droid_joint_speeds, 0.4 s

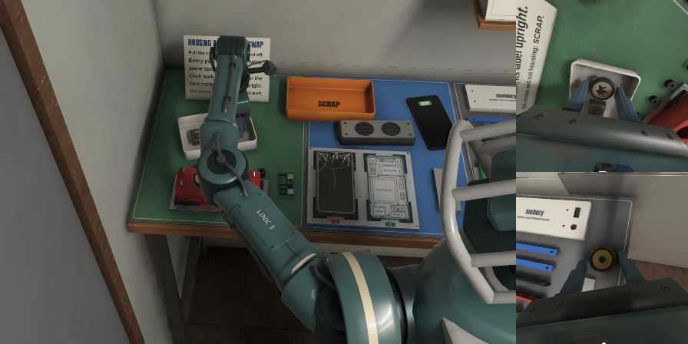R joints 117 89 -120 98 -90 51 1, 495 -498 26, 59 9 -81, 14 -99 -1, 58. L joints 92 30 -87 45 88 -94 -72, 624 307 34, 0 0 -100, -100 -5 0, 48. Torso joints 286. Base. Camera -308 417 1010, 62 -11 -77, -17 -98 0

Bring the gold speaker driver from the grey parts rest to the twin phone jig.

[0.00, 0.00, 0.00, 0.00, 0.00, 0.00, 0.00, 0.65, 0.00, 0.00, 0.00, 0.00, 0.00, 0.00, 0.00, 0.56, 0.000, 0.000, 0.000, 0.000]
